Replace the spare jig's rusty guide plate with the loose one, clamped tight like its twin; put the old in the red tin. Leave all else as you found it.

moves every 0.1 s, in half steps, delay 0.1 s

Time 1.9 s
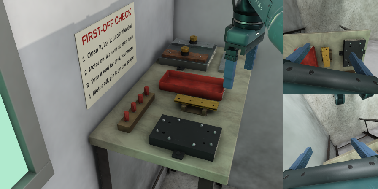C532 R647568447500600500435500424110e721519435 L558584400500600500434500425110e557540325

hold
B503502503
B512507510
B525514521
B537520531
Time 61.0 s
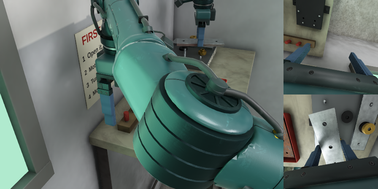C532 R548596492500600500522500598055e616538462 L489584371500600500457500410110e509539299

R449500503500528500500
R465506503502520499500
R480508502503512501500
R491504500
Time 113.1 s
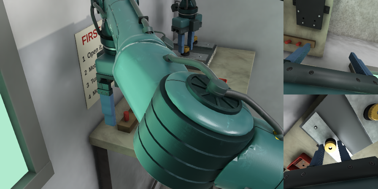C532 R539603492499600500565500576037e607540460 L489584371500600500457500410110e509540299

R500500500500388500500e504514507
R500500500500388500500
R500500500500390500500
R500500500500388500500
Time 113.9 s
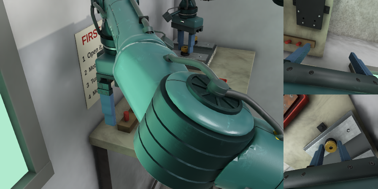C532 R539603492500600500422500562037e608544462 L489584371500600500457500410110e509540300

R500500500500388500500
R498500501500390500500
R500500500500388500500e499496498
R500500500499388498500
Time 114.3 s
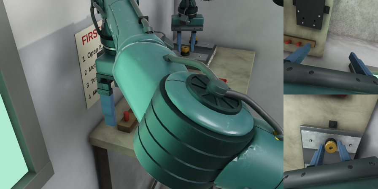C532 R539603492500600500401500487037e608544462 L489584371500600500457500410110e509540299

R499498498499390498500
R500500500500416500500
R500500500500460500500
R500500500500490500500
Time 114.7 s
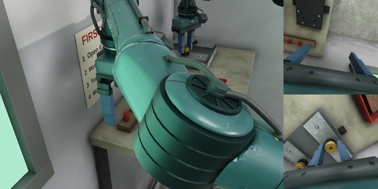C532 R539603492500600500431500428037e608544462 L489584371500600500457500410110e509540300

hold
R500502500500500500463
hold
hold
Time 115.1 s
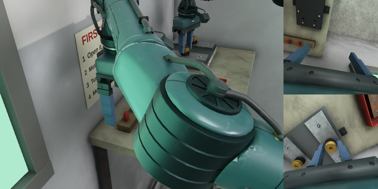C532 R539603491500600500432500427031e608544462 L489584371500600500457500410110e509540300

R501500502
hold
R501500502500528500500
R501500502500572500500
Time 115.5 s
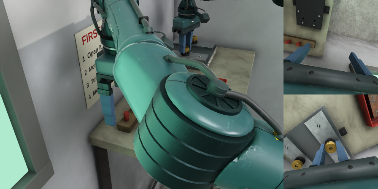C532 R538603491500600500431500428029e608544462 L489584371500600500457500410110e509540299

R501500502500602500500
R501500502500612500500e501494497
R501500502500612500500
R501500502500614500500
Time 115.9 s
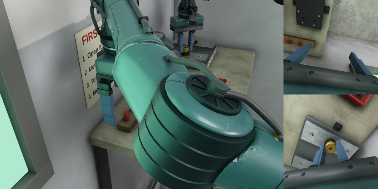C532 R538603491500600500400500490029e607543461 L489584371500600500457500410110e509540299

R501500502500614500500
R503500501500614500500
R503500501502612499500
R503500501502612499500e500492496
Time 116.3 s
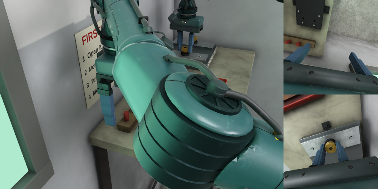C532 R538603491500600500424500565029e606540460 L489584371500600500457500410110e509540299

R503500501502612499500
R503500501500612500500
R503500501500614500500
R503500501502614499500
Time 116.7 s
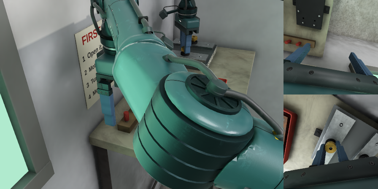C532 R538603491500600499493501600029e605538459 L489584371500600500457500410110e509540299

R503500501502614499500
R503500501502612499500
R504500500502612499500e496488493
R504500500502612499500
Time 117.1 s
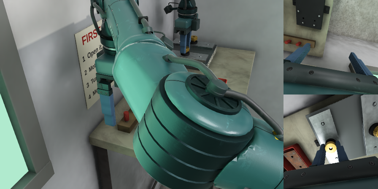C532 R538603492500600499567501574029e604535457 L489584371500600500457500410110e509540299

R504500498502614499500
R502500499502614499500e498496496
R502500499500614500500
R502500499500612500500e502504504
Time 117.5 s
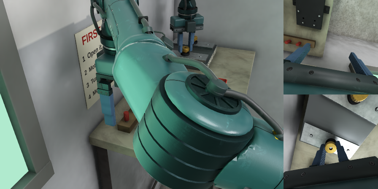C532 R538604492499600500600501503029e603534456 L489584371500600500457500410110e509540300

R502500499500612500500
R502500499500612500500e501502502
R502500499500612500500
R502500499500612500500e504502503
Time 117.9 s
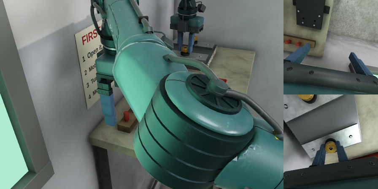C532 R538604492500600500572500430029e603534456 L489584371500600500457500410110e509540299

R502500499500612500500
R502500499500612500500
R500500500500584500500e496494493
R500500500500540500500
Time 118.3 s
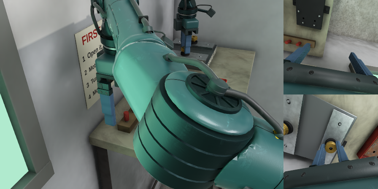C532 R538604491500600500501500400029e602533455 L489584371500600500457500410110e509540299

hold
hold
R500500500500500500510
R500500500500500500508
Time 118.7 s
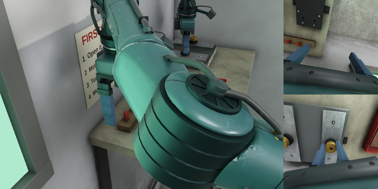C532 R538604491500600500492500400029e602533455 L489584371500600500457500410110e509540299

hold
R500500500500472500500
R500500500500428500500
R500500500500398500500
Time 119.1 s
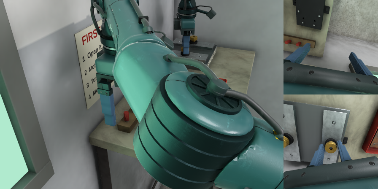C532 R538604491500600500506500400037e603533456 L489584371500600500457500410110e509540299

R500500500500390500500
R500500500500390500500
R500500500500390500500
R500500500500388500500e511518512
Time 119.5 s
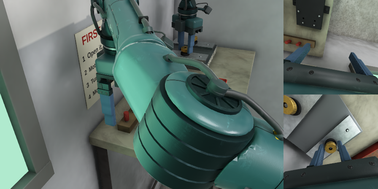C532 R538604492500600500575500433037e604536458 L489584371500600500457500410110e509540299

R500500500500388500500
R500500500500388500500
R500500500500388500500
R499500498499388498500
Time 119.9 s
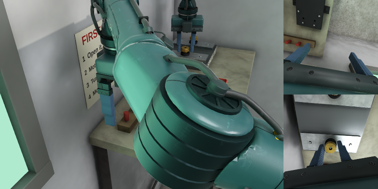C532 R539603491500600500600500508037e606539459 L489584371500600500457500410110e509540299

R500500500500388500500
R500500500500388500500e508516510
R500500500500388500500
R500500500500390500500
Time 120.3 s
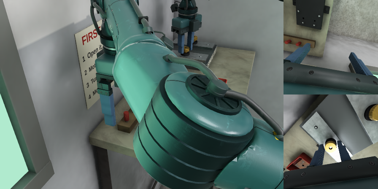C532 R539603491500600500563500577037e607541461 L489584371500600500457500410110e509540299

R500500500500390500500
R500500500500388500500
R500500500500388500500e504514507
R500500500500388500500
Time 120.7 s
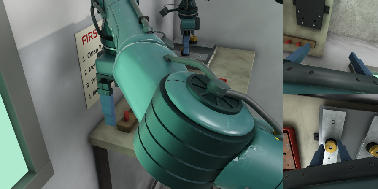C532 R539603491500600500488500599037e608543462 L489584371500600500457500410110e509540299

R500502500499388498500
R500500500499388498500
R500500500500388500500
R500500500500388500500
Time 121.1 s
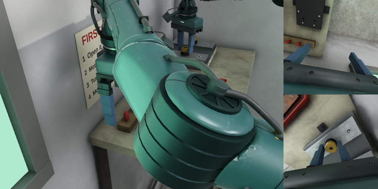C532 R538603491500600500420500561037e608545463 L489584371500600500457500410110e509540299

R500500500500388500500e498492496
R500500500500388500500
R500498500500390500500
R500500500500390500500
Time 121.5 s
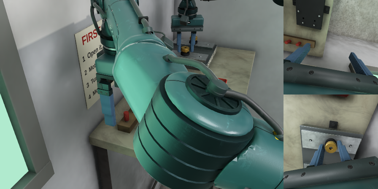C532 R539603491500600500401500485037e608544462 L489584371500600500457500410110e509540299

R500500500500388500500
R500500500499416498500
R500500500499460498500
R500500500500490500500
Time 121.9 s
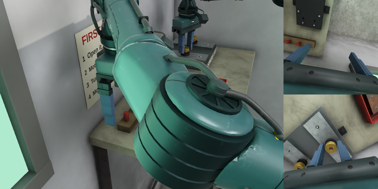C532 R539603491500600500432500427037e608545462 L489584371500600500457500410110e509540299

R500500500
R500500500500502500463
hold
R500500500500500500500
